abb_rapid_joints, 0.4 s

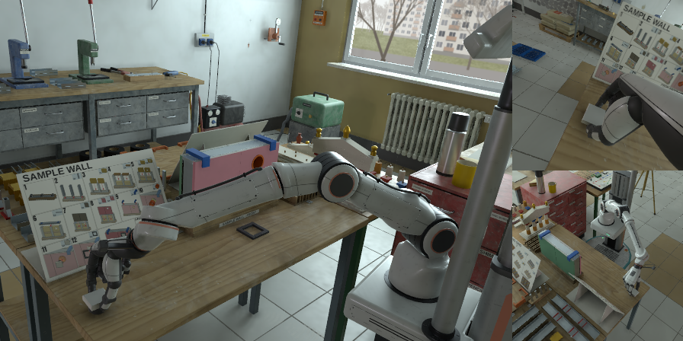R joints -54 56 53 -53 55 76, 627 648 44, 6 25 -97, 99 -16 2, 27, tips 21 33 176, 21 101 178, 9 61 101, -14 57 90, -30 56 81. Torso joints 394. Base. Camera -182 1142 759, 55 -75 -36, -78 -62 9
MoveAbsJ [-54.4,56.1,53.3,-53.5,54.5,75.7], vmax, fine, tool0;
g_MoveTo 27.4;
Set_thumb [21.3,32.6,176.0];
Set_index [21.4,101.4,177.8];
Set_middle [8.8,61.3,100.5];
Set_ring [-13.7,57.2,90.0];
Set_little [-30.0,56.5,80.9];
Set_torso [394.0];
Set_base [0.0,0.0,0.0];

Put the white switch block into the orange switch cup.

MoveAbsJ [-51.1,48.2,59.3,-44.8,54.6,74.8], vmax, fine, tool0;
g_MoveTo 12.4;
Set_thumb [24.3,67.6,166.1];
Set_index [26.5,67.4,167.8];
Set_middle [8.8,61.7,93.5];
Set_ring [-13.7,58.2,83.4];
Set_little [-30.0,58.1,75.5];
